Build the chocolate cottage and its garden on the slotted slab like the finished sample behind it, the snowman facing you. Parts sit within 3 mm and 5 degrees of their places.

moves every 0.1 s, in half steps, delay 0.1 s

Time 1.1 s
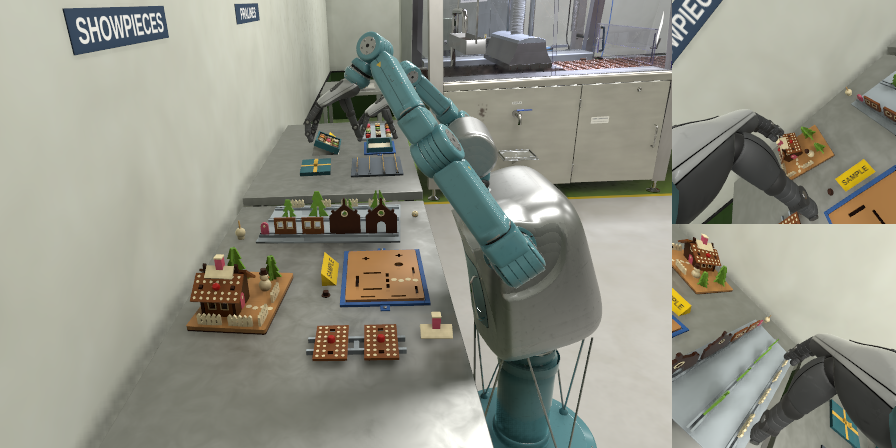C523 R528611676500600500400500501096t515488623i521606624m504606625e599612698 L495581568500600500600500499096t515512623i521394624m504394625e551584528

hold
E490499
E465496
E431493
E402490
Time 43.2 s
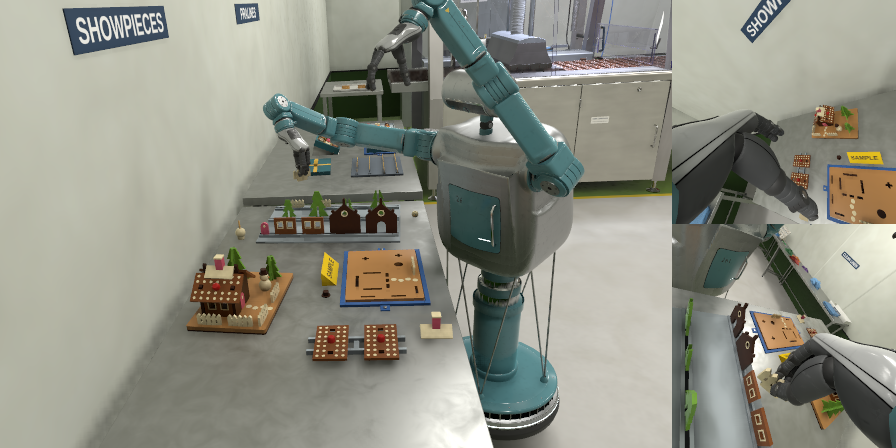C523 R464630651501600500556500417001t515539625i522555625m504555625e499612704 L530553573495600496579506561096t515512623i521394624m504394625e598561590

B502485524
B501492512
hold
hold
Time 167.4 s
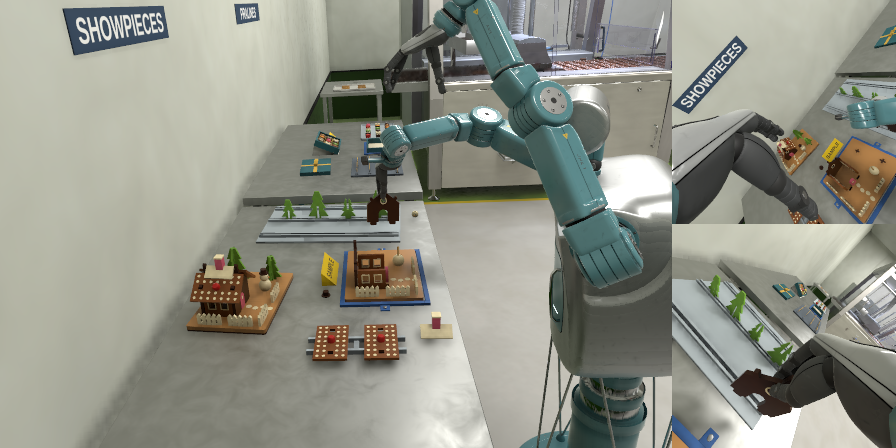C523 R528643625495600505489494599003t515537624i521555626m505556625e601595624 L543553551494600502595506470096t515512623i521394624m504394625e597561505

R512496435508462507500e518482511
R514498434508462507500e516482506 Le497500497
R514496434508462507500
R512498435510462507500
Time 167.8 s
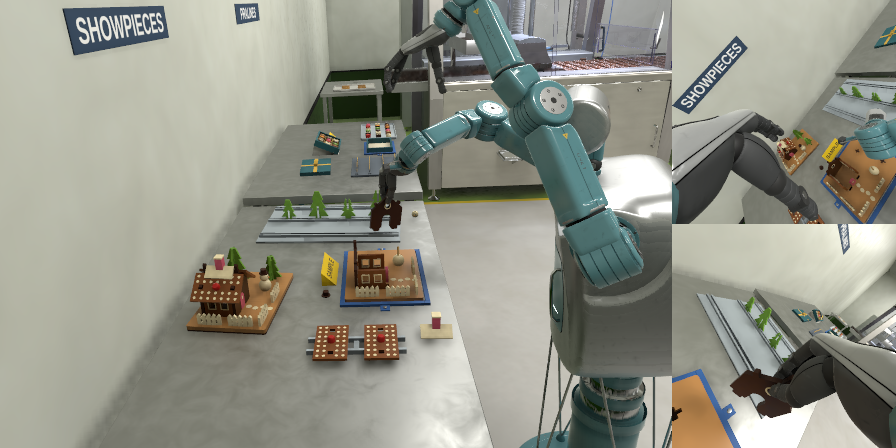C523 R530642611487599509463487592003t515537624i521555626m505556625e604591626 L543553551494600502595506470096t515512623i521394624m504394625e597561505

R512496435510462507500
R512496435507462506500
R512496435507462506500
R512498435508462507500e505488498
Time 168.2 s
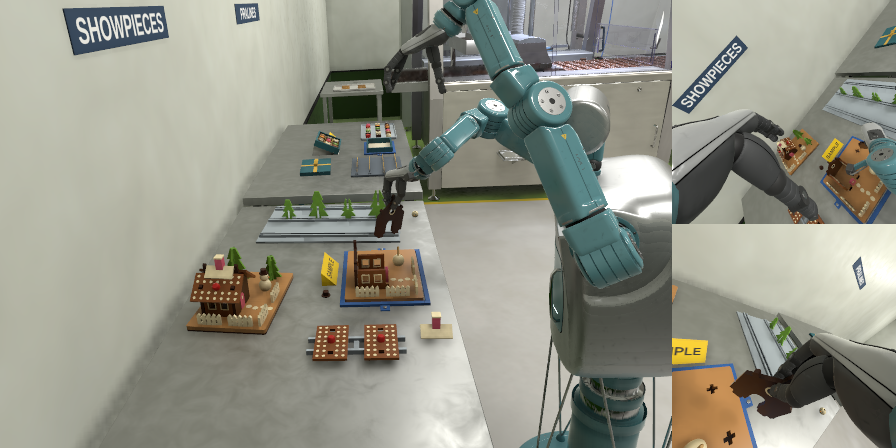C523 R532641598480597511440479577003t515537624i521555626m505556625e606590627 L543553551494600502595506470096t515512623i521394624m504394625e596561505

R512498435508462507500
R512498435508462507500
R512498435508460507500
R513498437510460507500
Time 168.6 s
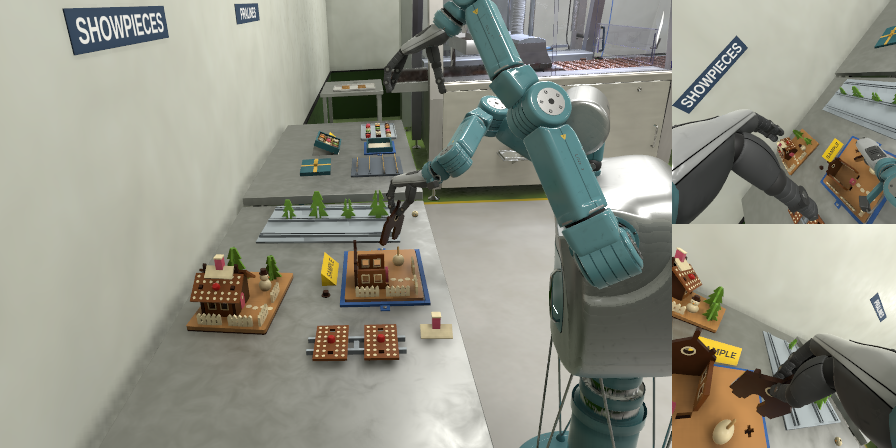C523 R534641584471595510423470556003t515537624i521555626m505556625e606588626 L543553551494600502595506470096t515512623i521394624m504394625e596561505

R513498437510462507500e499492492
R512496435508462507500e498490490 Le503500503
R512498435508462507500
R512498440508462507500
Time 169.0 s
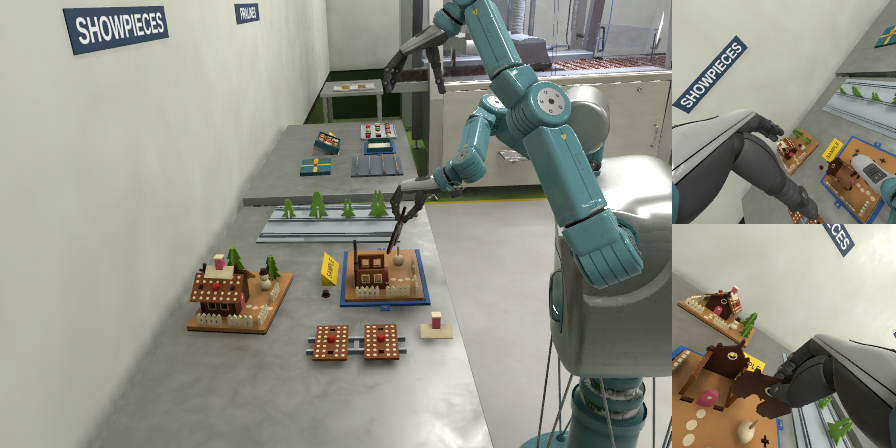C523 R537640571464593508412463531003t515537624i521555626m505556625e606587625 L543553551494600502595506470096t515512623i521394624m504394625e596561505

R508506444507466506500
R502514451506472504500t503515495
R496526467504480505500
R490532483502488504500e487516495
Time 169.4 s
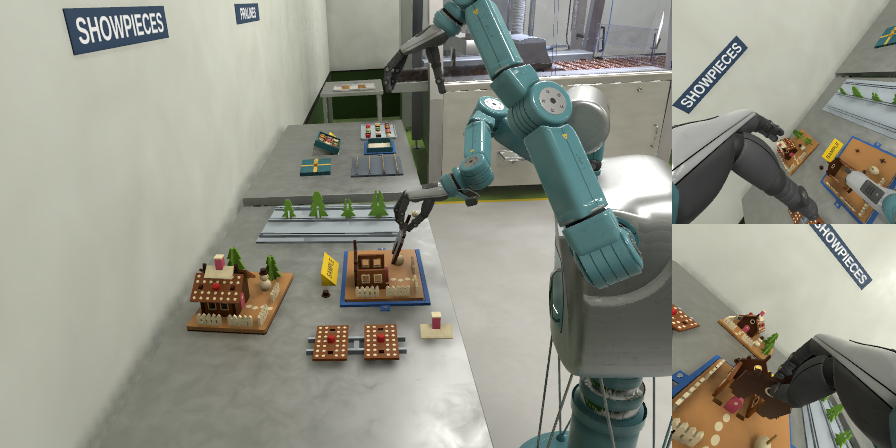C523 R538642559459591504409459508002t516537624i521555626m505556625e604588623 L543553551494600502595506470096t515512623i521394624m504394625e596561505

R490530492501494502500
R490520498500498500500
R496510500
R498504501
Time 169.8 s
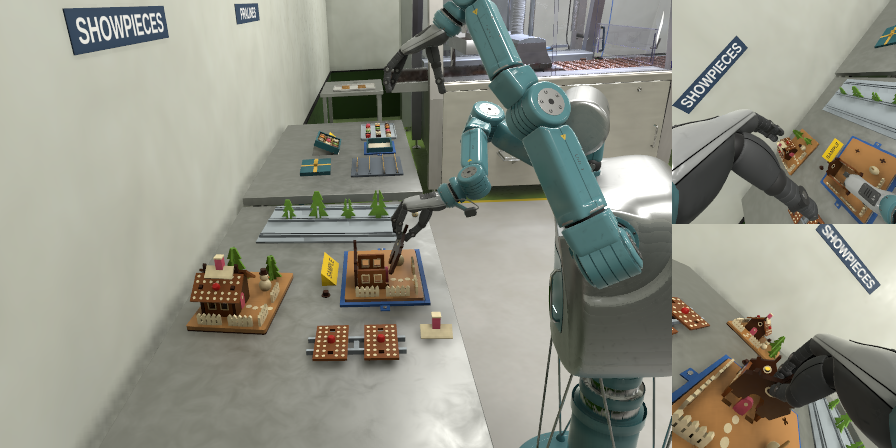C523 R536647558458591503409458504002t516538624i521555626m505556625e601591622 L543553551494600502595506470096t515512623i521394624m504394625e596561504

hold
hold
hold
R501500502501498502500
R501502502
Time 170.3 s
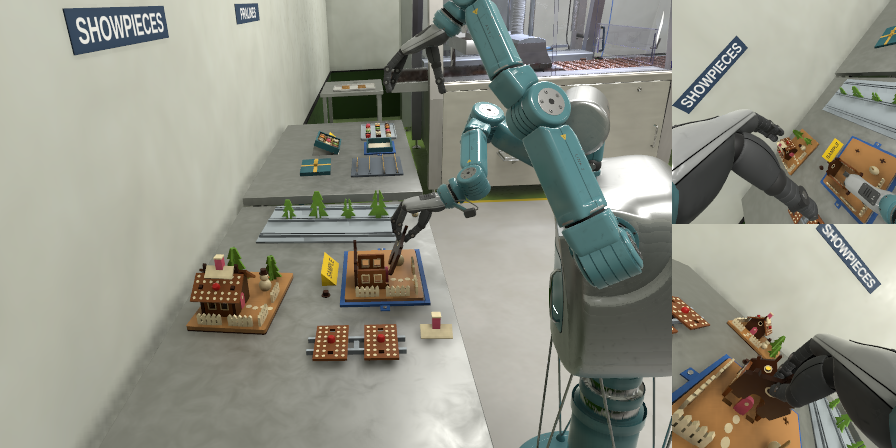C523 R535648558458591503409458504002t516538624i521555626m505556625e601591622 L543553551494600502595506470096t515512623i521394624m504394625e596561504

R501506502500496504500
R500512500501496506500
R498518501501496506500
R496522500
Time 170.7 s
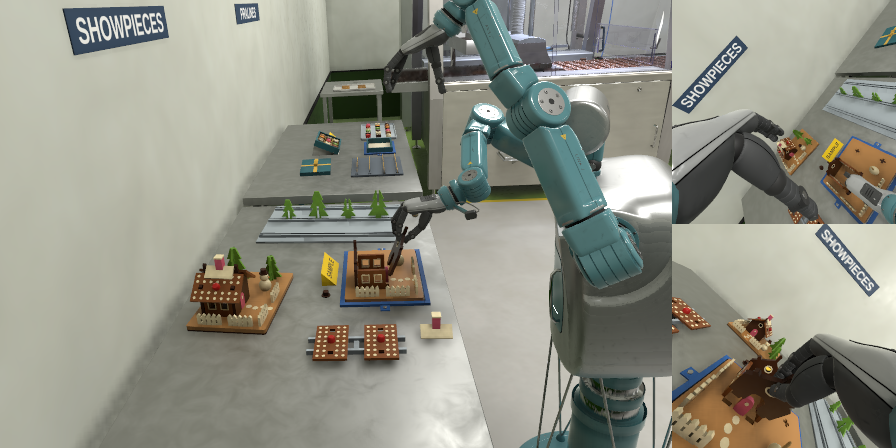C523 R535649558455589502411455502002t516538624i521555626m505556625e601593623 L543553551494600502595506470096t515512623i521394624m504394625e596561504

R496524500
R496522500
R497518499
R498512501e496502495
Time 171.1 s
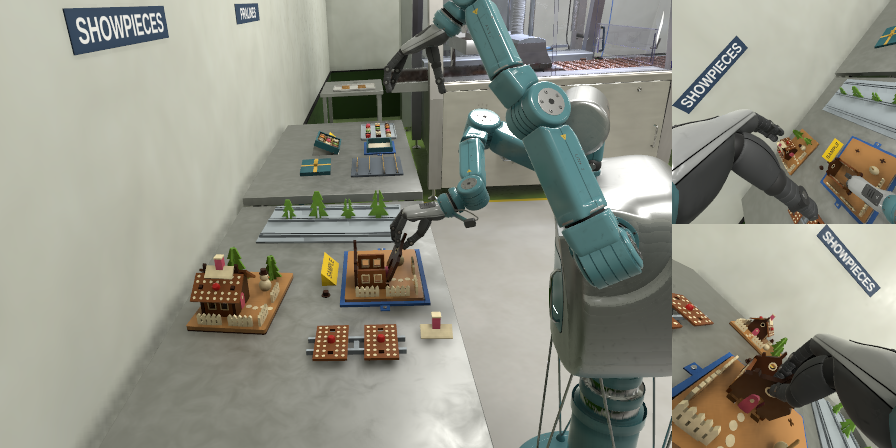C523 R534654558454589502411454501002t516538624i521555626m505556625e599597623 L543553551494600502595506470096t515512623i521394624m504394625e596561504

R500508500
hold
hold
hold
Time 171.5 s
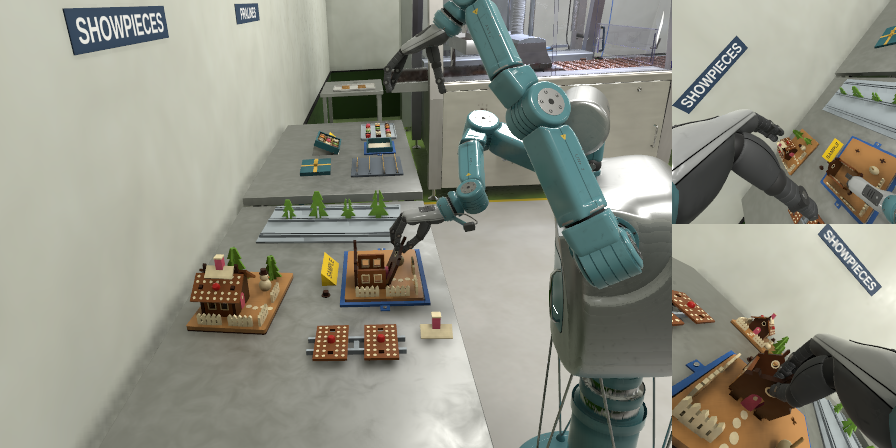C523 R534655558454589502411454501002t516538624i521555626m505556625e598597623 L543553551494600502595506470096t515512623i521394624m504394625e596561504

R500502500
R500504500501500502500
R500506500
R503506501
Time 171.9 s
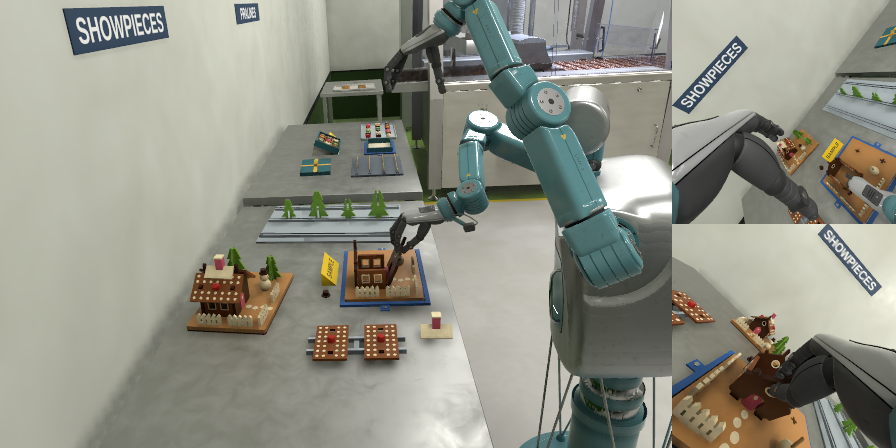C523 R534656558453588502412453501002t516538624i521555626m505556625e598598622 L543553551494600502595506470096t515512623i521394624m504394625e596561504

R504504500
hold
R498498501501500493500
R489496500500500485500
